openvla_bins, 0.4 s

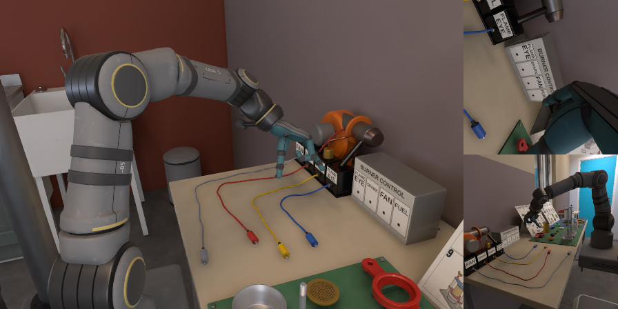R 147 34 741, 16 99 -6, 97 -15 20, 61, tips 13 -11 103, 13 89 104, 5 37 62. Base. Camera 509, -6 -91 -42

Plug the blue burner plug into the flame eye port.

130 159 142 128 128 128 192 128 128 128 128 128 128 128 128 128 128 128 128
